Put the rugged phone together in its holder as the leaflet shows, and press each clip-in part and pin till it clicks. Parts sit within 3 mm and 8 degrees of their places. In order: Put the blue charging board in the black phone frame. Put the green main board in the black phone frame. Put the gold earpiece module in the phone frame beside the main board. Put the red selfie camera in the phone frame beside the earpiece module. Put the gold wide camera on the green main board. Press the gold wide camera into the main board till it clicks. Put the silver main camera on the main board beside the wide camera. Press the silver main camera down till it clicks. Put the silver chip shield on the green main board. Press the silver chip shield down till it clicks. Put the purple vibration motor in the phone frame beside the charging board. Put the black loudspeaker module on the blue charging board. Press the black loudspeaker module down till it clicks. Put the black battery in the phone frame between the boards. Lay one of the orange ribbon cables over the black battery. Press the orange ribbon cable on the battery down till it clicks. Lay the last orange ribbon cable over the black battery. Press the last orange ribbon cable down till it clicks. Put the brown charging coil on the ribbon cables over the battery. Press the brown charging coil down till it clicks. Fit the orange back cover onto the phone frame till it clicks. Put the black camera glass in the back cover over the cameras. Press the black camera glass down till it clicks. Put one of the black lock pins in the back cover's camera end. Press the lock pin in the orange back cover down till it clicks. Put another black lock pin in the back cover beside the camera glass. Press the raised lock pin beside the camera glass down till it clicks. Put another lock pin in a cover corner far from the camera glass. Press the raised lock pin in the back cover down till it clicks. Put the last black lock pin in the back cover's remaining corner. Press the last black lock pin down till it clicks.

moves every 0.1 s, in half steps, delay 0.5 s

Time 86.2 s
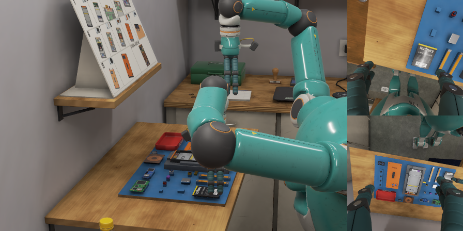C517 R541606677500600501497501400126t500425646i512574647m488574647e602569714 L523650598500600499503501600126t500575645i512426647m488426647e517599523

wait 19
B500499499
B500495497
B500490494
B499484491
B499479488
B499475486
B499472484
B499469482
B498466480
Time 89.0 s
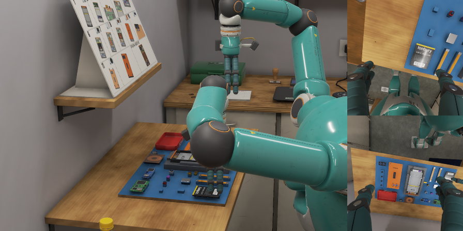C517 R542606682500600501496501400126t500425646i512574647m488574647e604569718 L523650603500600499505501600126t500575645i512426647m488426647e516599529

B498465479
B498464478
B498463478
B498464479
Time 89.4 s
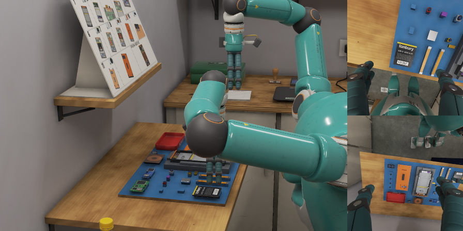C517 R547606697500600501491501400126t500425646i512574647m488574647e611569731 L524650619500600499510501600126t500575645i512426647m488426647e514599546

B499465480
B499467481
B499469482
B499473484
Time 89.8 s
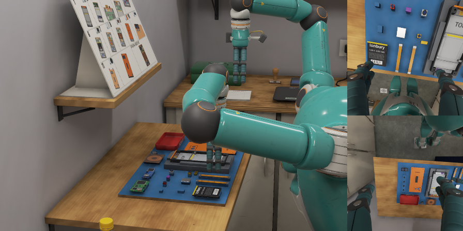C517 R555606715500600501485501401126t500425646i512574647m488574647e621569746 L527650638500600499515501599126t500575645i512426647m488426647e512599568

B499477486
B499481489
B499485491
B499491494
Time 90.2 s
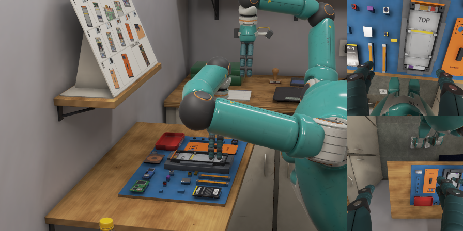C517 R563606733500600500479500402126t500425646i512574647m488574647e631569760 L531650658500600499521501598126t500575645i512426647m488426647e512599589

B500496497
hold
hold
hold
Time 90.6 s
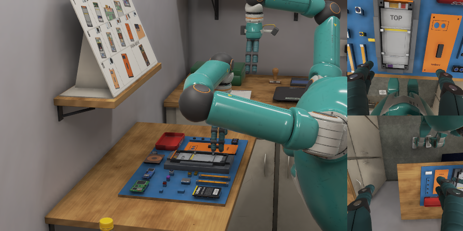C517 R569606745500600500476500403126t500425646i512574647m488574647e637569768 L534650671500600499525501597126t500575645i512426647m488426647e512599601

hold
R495516484500494500500 L496492499500504500500t500497500i500503500m500503500
R485532462500484500500e480498504 L489484494500508500500t500489500i500511500m500511500
R478542438500464500500e463496503 L476480488500518500500t500488500i500512500m500512500
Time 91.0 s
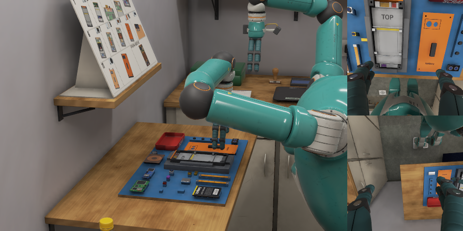C517 R570606746500600501475501403126t500425646i512574647m488574647e638569769 L535650673500600499526501597126t500575645i512426647m488426647e512599602

R473548426500442500500e451494501 L466482483499526502500t500490500i500511500m500511500
R472546424498424499500e447490494 L458486480499532502500t500493500i500511500m500511500
R474542424497414501500e444490493 L454488479501536503500t500494500i500511500m500511500
R476540430497412501500e444494491 L455492477502536501500t500494500i500511500m500511500
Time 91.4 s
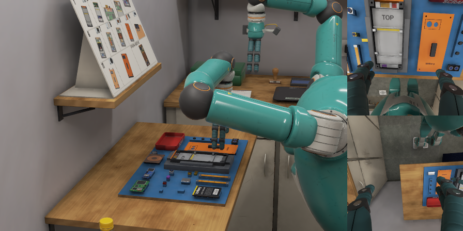C517 R569610743500600501480501402126t500425646i512574647m488574647e636568769 L534648673500600499529501596123t500571646i512431647m488431647e512598602

R476542436497410501500e444492486 L455494477499536502500t500494500i500511499m500511499
R477548440497410501500e438500491 L454498479499536502500t500493499i500511494m500511494
R478558443497414501500e438504491 L452498479499536502500t500492499i500512489m500512489
R482574452497424501500e435514494 L455502477499538502500t500491499i500513486m500513486
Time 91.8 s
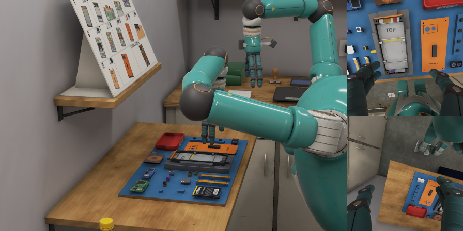C517 R563620727501600501532501405126t500425646i512574647m488574647e625566768 L525645669499600500550501587096t500559646i512446647m488446647e512599597

R486586460499436502500e439516495 L454502479499538502500t500491495i500511489m500511489e503500478
R491578474499458502500e449522503 L454502479499536502500t500491492i500510494m500510494e507488477
R497562489497480501500e464524507 L454504479499536502500t500491488i500509498m500509498e505494478
R501536498 L454504479499538502500t500489489i500505500m500505500
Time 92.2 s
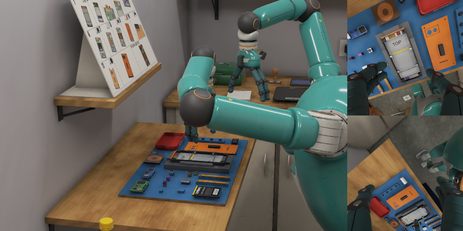C517 R558631713501600500583499445126t500425646i512574647m488574647e612565765 L515644665498600500571501570072t500550645i512461641m488461641e512602591

R500518500 L454508479499538502500t500490492i500504500m500504500
L455510477499536504500t500492496
L455512477499536504500t500494499
L454514479499536502500t500495500
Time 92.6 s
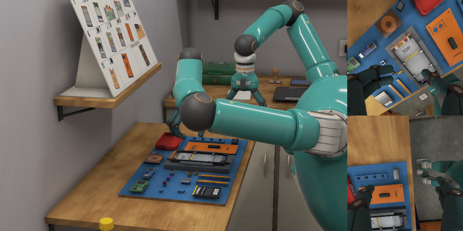C517 R556646708501600501597500475126t500425646i512574647m488574647e600569765 L507645660498600500586502551050t500540639i512473631m488473631e513601586

L454516479499536502500t500496500
L454520479499536502500
L456522480499536502500t500499500
L458528480497534501500
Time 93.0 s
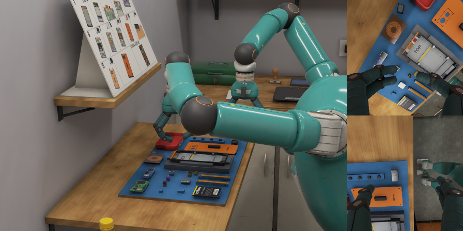C517 R556649707500600500597500476126t500425646i512574647m488574647e600570765 L497646656496600500597504525033t500528629i512478631m488478631e513604583

L461532483499530504500
L471538487499524502500
L478538489499516502500
L487534494499510502500
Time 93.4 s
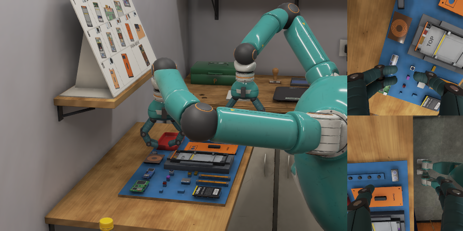C517 R556649707500600500597500476126t500425646i512574647m488574647e600570765 L485651651496600501600504495028t500523629i512478631m488478631e513608581

L494526498
L498520499500502500500
L500514500
L500510500
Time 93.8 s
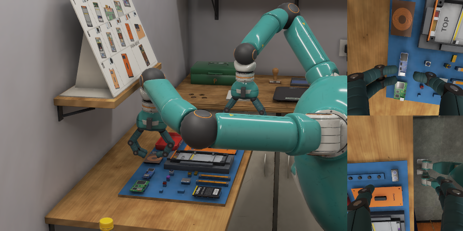C517 R556649707500600500597500475126t500425646i512574647m488574647e600570765 L479657648495600501597505478028t500523629i512478631m488478631e512612579

L500506500
hold
hold
hold
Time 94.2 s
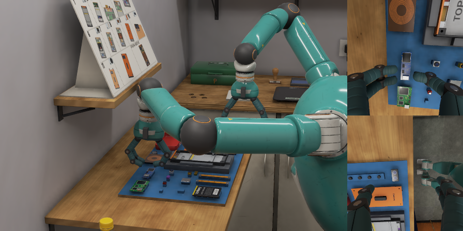C517 R556649707500600499597500475126t500425646i512574647m488574647e600570765 L478663647495600501597505474028t500523629i512478631m488478631e512614579

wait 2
L501506503499500497500
L501512504497500495500
L501516504
L499516502499500497500
L500514500
